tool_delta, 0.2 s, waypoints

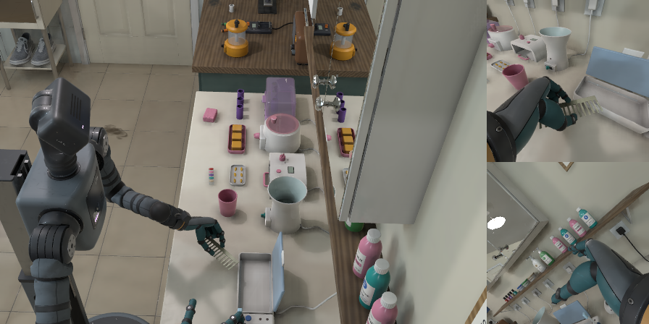R -42 999 611, 44 -2 90, 87 -23 -44, 96, tips 15 -12 123, 21 106 124, 4 106 125, -13 107 122, -28 104 102. L -57 1307 1025, 44 79 -42, -70 0 -72, 17, tips 15 -24 124, 15 -67 126, 6 -45 63, -11 -43 56, -22 -42 51. Camera 1396, 1 68 74, 100 -2 0

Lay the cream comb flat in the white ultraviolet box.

R500500500500500500500 L543493533479500527484t502482495i503518494m500501501r500500500l501501501
